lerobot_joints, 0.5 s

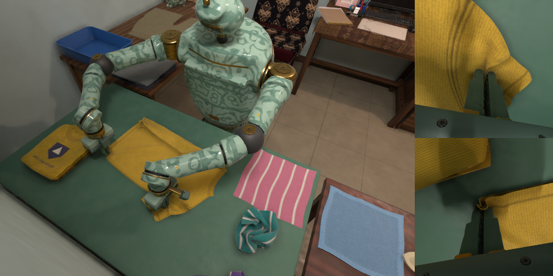R joints 96 45 -84 87 -132 106 102, 599 -277 774, 1 -1 -100, -100 8 -1, 3. L joints 104 7 -98 53 122 -98 -19, 659 65 775, 0 0 -100, 100 -8 0, 4. Torso joints 168. Base. Camera 887 336 1541, -57 -29 -77, -49 87 3
{"right_j1.pos": 96.0, "right_j2.pos": 45.3, "right_j3.pos": -84.1, "right_j4.pos": 86.8, "right_j5.pos": -131.9, "right_j6.pos": 105.7, "right_j7.pos": 102.4, "right_grip.pos": 3, "left_j1.pos": 104.1, "left_j2.pos": 6.8, "left_j3.pos": -97.6, "left_j4.pos": 52.5, "left_j5.pos": 122.1, "left_j6.pos": -97.9, "left_j7.pos": -18.7, "left_grip.pos": 3, "t1.pos": 167.6, "forward.pos": 0.0, "left.pos": 0.0, "turn_left.pos": 0.0}

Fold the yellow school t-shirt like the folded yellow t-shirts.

{"right_j1.pos": 97.5, "right_j2.pos": 48.1, "right_j3.pos": -83.6, "right_j4.pos": 92.6, "right_j5.pos": -132.5, "right_j6.pos": 107.2, "right_j7.pos": 104.4, "right_grip.pos": 0, "left_j1.pos": 107.9, "left_j2.pos": 10.9, "left_j3.pos": -98.3, "left_j4.pos": 62.6, "left_j5.pos": 124.1, "left_j6.pos": -99.1, "left_j7.pos": -12.5, "left_grip.pos": 0, "t1.pos": 167.5, "forward.pos": 0.0, "left.pos": 0.0, "turn_left.pos": 0.0}
